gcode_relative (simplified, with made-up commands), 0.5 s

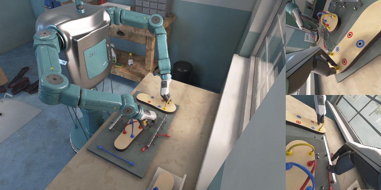R 578 -201 98, 0 0 -100, 71 70 0, 9, tips 15 30 125, 15 64 125, 7 43 74. L 588 78 57, 38 16 -91, -19 98 10, 0, tips 5 -41 123, 16 -58 127, 7 -44 69. Base. Camera 806 -745 817, -33 68 -65, 89 46 3

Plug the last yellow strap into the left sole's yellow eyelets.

T1 G91 G1 X0.0 Y0.0 Z0.0 A0.0 B0.0 C0.0 S8.4
T2 G91 G1 X2.0 Y-2.5 Z6.0
T2 M100 (thumb) 0.2 -8.3 -3.5
T2 M100 (index) 0.9 7.5 -3.9
T2 M100 (middle) 0.0 -1.1 -4.0
